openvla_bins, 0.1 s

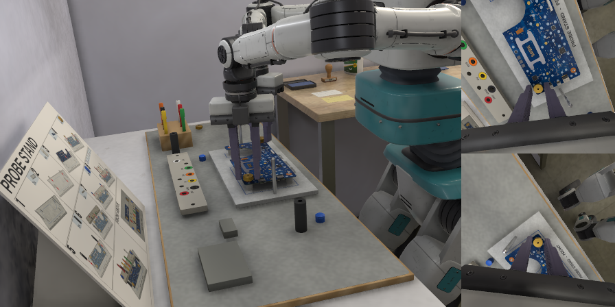R 80 -46 1236, 9 93 35, 83 12 -54, 29. L 37 42 1011, 9 93 35, 99 -5 -14, 28. Base. Camera 461, -9 -93 -35

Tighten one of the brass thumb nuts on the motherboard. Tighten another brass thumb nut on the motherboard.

128 128 128 124 86 112 57 128 128 128 124 86 112 57 128 128 128
